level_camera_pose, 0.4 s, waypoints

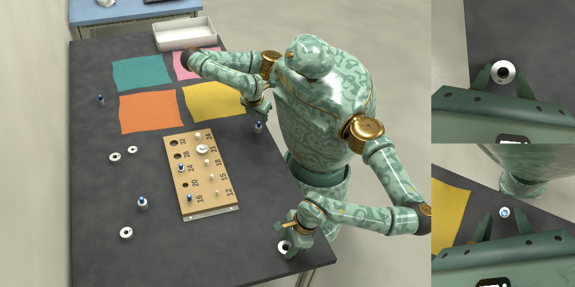R 172 996 1106, 24 93 28, 77 0 -64, 45. L 219 1059 581, -24 97 -2, -9 0 100, 47. Base. Camera 1078, 0 72 69, 100 0 0
R543749526524593528577500436045 L555765395476597498491500600047 B500500500

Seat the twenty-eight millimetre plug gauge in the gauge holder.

R543758527 L555765395476597498491500600037
